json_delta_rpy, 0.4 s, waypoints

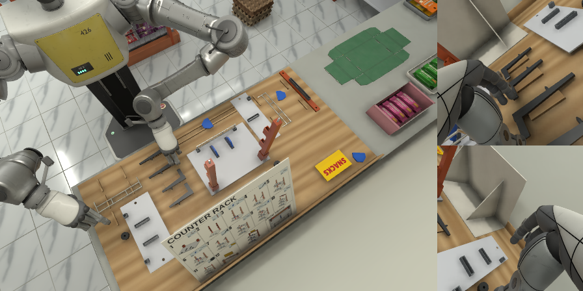R 650 -212 986, 20 10 -97, 85 47 22, 49, tips 11 6 134, 16 96 135, 7 47 80, -11 43 71. L 540 66 844, 4 0 -100, -100 5 -4, 57, tips 13 -14 134, 25 -87 135, 7 -87 135, -11 -43 71. Base. Camera 920 67 1701, -33 19 -92, 54 84 -2

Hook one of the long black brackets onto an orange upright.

{"right": {"position": {"x": 0.0, "y": 0.0, "z": 0.1}, "thumb": {"thumb_x": -0.2, "thumb_y": -0.6, "thumb_z": -0.1}, "index": {"index_x": 0.4, "index_y": 0.3, "index_z": 0.0}, "middle": {"middle_x": 0.0, "middle_y": 0.0, "middle_z": 0.1}, "ring": {"ring_x": 0.0, "ring_y": 0.0, "ring_z": 0.1}}, "left": {"position": {"x": 2.9, "y": -0.3, "z": -36.5}, "rotation": {"roll": 0.0, "pitch": -0.2, "yaw": -0.5}, "thumb": {"thumb_x": -0.3, "thumb_y": 0.9, "thumb_z": 0.0}, "index": {"index_x": 0.0, "index_y": -0.1, "index_z": 0.0}, "middle": {"middle_x": 0.0, "middle_y": 0.1, "middle_z": 0.5}, "ring": {"ring_x": 0.0, "ring_y": -0.2, "ring_z": 0.6}}}
